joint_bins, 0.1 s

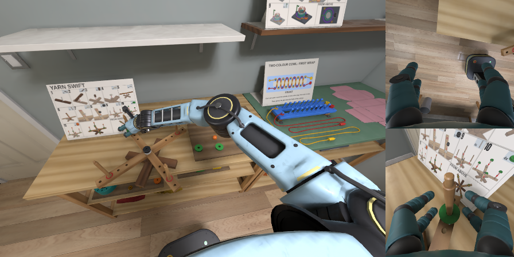R joints 90 -4 -122 53 -109 14 -45, 674 131 117, 62 53 -58, 66 -75 1, 54, tips 19 -35 131, 19 35 131, -19 33 132, -19 -33 132. L joints 111 80 -92 83 -89 109 -87, 430 517 282, 0 0 -100, 0 -100 0, 112, tips 19 66 131, 19 -66 131, -19 -66 131, -19 66 131. Torso joints 691. Base. Head -19 46. Camera 130 -24 591, 65 -23 -73, -33 -94 0

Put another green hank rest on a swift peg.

128 128 128 128 128 128 128 122 128 128 128 128 128 128 128 127 128 128 129 128 128 128 128 128 128 128 128 255 128 128 128 128 128 128 128 128 128 128 128 128 128 128 128 128 128 128
